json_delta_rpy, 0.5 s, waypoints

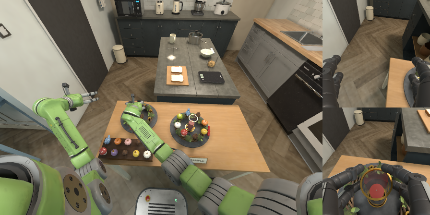R 639 206 974, 80 15 -58, 18 -98 0, 30, tips 18 -29 145, 18 17 144, -18 34 146, -18 -34 146. L 578 492 1089, 80 15 -58, 18 -98 0, 126, tips 18 74 147, 18 -74 147, -18 -74 147, -18 74 147. Base. Head 3 50. Camera 110 7 1591, 63 3 -77, 5 -100 0

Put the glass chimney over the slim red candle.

{"right": {"position": {"x": -0.1, "y": 0.1, "z": -13.0}, "thumb": {"thumb_x": 0.0, "thumb_y": -0.4, "thumb_z": 0.1}, "index": {"index_x": 0.0, "index_y": -0.1, "index_z": 0.0}, "middle": {"middle_x": 0.0, "middle_y": -13.8, "middle_z": -2.6}, "ring": {"ring_x": 0.0, "ring_y": 13.8, "ring_z": -2.7}}, "left": {"position": {"x": 0.0, "y": 0.1, "z": -0.1}}}
